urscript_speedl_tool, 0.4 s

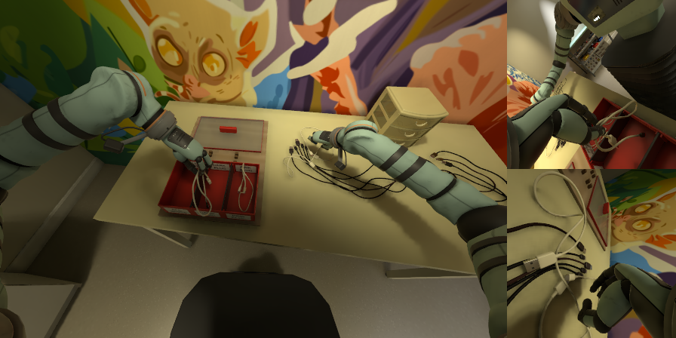R 247 498 433, 29 88 37, -78 0 62, 7, tips 14 26 91, 15 53 91, 5 37 62. L -136 353 229, 1 100 0, -95 1 31, 0, tips 19 -33 104, 18 -46 105, 3 -42 102. Base. Head 2 44. Camera 532, 0 84 55, 100 1 0

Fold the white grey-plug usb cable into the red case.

speedl(in_tool([-0.001, 0.000, 0.001, 0.00, 0.00, 0.00]), a=5) # right
rq_move(235) # right
set_thumb([0.000, 0.000, 0.000]) # right
set_index([0.000, 0.000, 0.000]) # right
set_middle([0.000, 0.000, 0.000]) # right
speedl(in_tool([-0.120, 0.025, 0.077, -0.01, -0.20, -0.04]), a=5) # left
rq_move(255) # left
set_thumb([0.000, 0.000, 0.000]) # left
set_index([0.000, 0.000, 0.000]) # left
set_middle([0.000, 0.000, 0.000]) # left
set_base([0.000, 0.000, 0.000])
set_head([0.00, 0.00])
